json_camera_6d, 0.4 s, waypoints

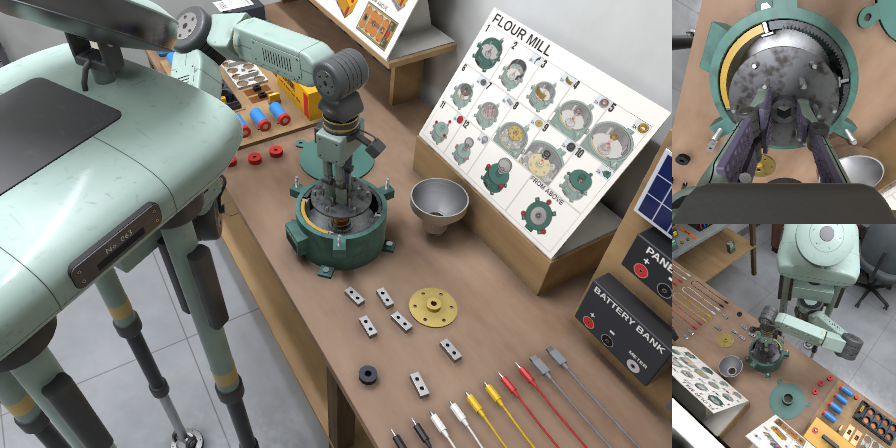R 9 -69 1065, 1 70 72, 53 -61 59, 25. Base. Camera 1651, 0 -70 -71
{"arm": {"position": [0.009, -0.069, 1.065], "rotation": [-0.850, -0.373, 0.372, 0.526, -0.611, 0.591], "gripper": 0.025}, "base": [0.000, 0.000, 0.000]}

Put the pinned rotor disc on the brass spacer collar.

{"arm": {"position": [0.009, -0.054, 1.081], "rotation": [-0.850, -0.372, 0.372, 0.526, -0.612, 0.591], "gripper": 0.000}, "base": [0.000, 0.000, 0.000]}
